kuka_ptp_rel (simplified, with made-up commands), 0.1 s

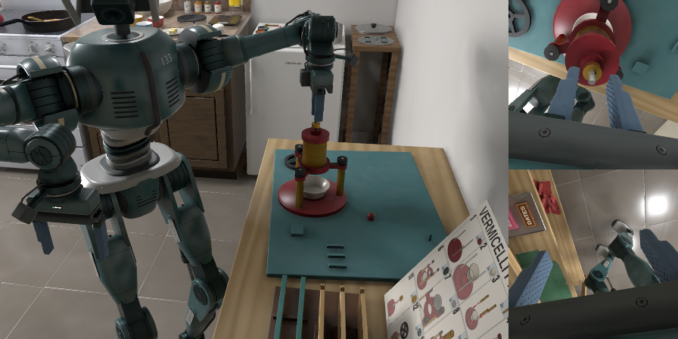R joints 113 67 -109 114 -81 90 -89, 404 -312 1044, 0 -1 -100, -72 -69 1, 96. L joints 118 75 -98 117 -75 103 -82, 367 337 1116, 0 0 -100, 82 -58 0, 31. Torso joints 429. Base. Camera 1151 -480 1608, -68 53 -50, 62 78 -1

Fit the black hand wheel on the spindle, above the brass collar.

R: PTP_REL {A1 1.34, A2 -0.29, A3 1.40, A4 -0.67, A5 1.55, A6 2.25, A7 -0.08}
L: PTP_REL {A1 0.41, A2 -0.28, A3 0.47, A4 -0.38, A5 0.52, A6 0.72, A7 0.10}
